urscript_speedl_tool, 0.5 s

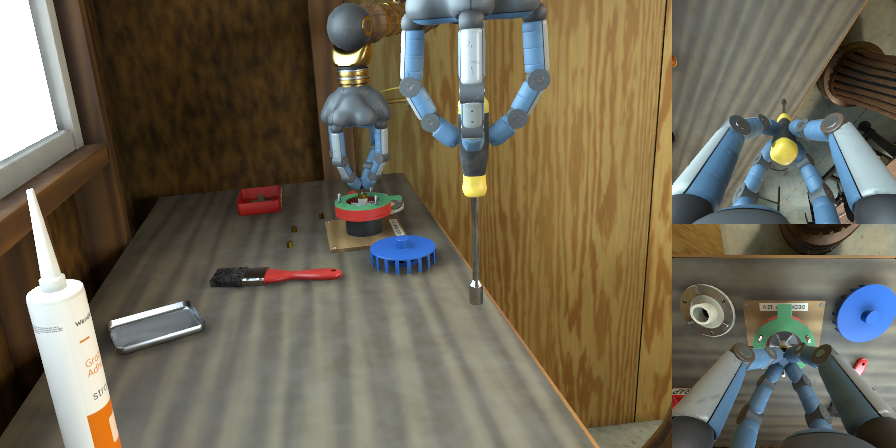R 20 323 1206, 0 100 0, -65 -1 -76, 11, tips 0 -16 178, 15 0 179, 0 15 178, -15 0 179. L 130 133 653, 0 100 0, 21 0 98, 26, tips 0 23 177, 22 0 178, 0 -23 178, -21 0 177. Base. Camera 1383, -3 32 95, 100 9 0

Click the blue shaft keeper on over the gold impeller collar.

speedl(in_tool([0.001, 0.000, 0.012, 0.00, 0.00, 0.00]), a=5) # right
rq_move(255) # right
set_thumb([0.000, 0.000, 0.000]) # right
set_index([0.000, 0.000, 0.000]) # right
set_middle([0.000, 0.000, 0.000]) # right
set_ring([0.000, 0.000, 0.000]) # right
speedl(in_tool([0.000, 0.000, 0.000, 0.00, 0.00, 0.00]), a=5) # left
rq_move(240) # left
set_thumb([-0.002, 0.000, 0.000]) # left
set_index([0.000, 0.000, 0.000]) # left
set_middle([0.000, 0.000, 0.000]) # left
set_ring([0.000, 0.000, 0.000]) # left
set_base([0.000, 0.000, 0.000])
